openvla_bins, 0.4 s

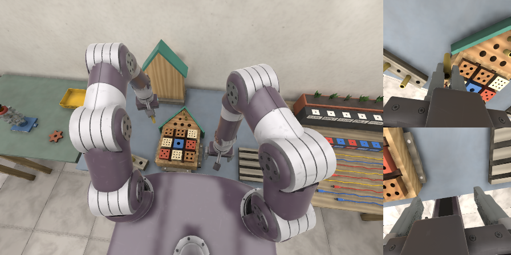R 120 140 819, 0 49 87, 99 10 -5, 94. L -201 -68 879, -1 49 87, 99 -12 8, 15. Base. Camera 1760, 0 -49 -87

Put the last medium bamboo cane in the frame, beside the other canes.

128 128 128 128 128 128 254 195 106 147 128 144 156 1 128 128 128
